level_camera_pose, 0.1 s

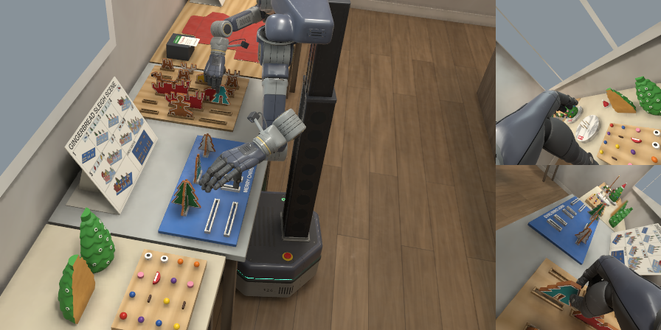R -45 1198 1827, 0 100 1, -17 1 -99, 0, tips 15 37 124, 16 55 126, 7 44 69, -10 40 61, -22 40 56. L -11 960 1016, -39 88 -27, 73 48 49, 96, tips 15 12 123, 21 -106 124, 4 -106 125, -13 -107 122, -28 -104 102. Base. Camera 2128, 4 66 75, 100 -6 0
R489799707500600501483501401000t500500500i500500500m500500500r500500500l500500500 L497740504461588473573548549096t500500500i500500500m500500500r500500500l500500500 B500500500

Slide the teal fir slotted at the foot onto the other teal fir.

R488797706500600500483500402000t501504499i501496499m500500501l501500500
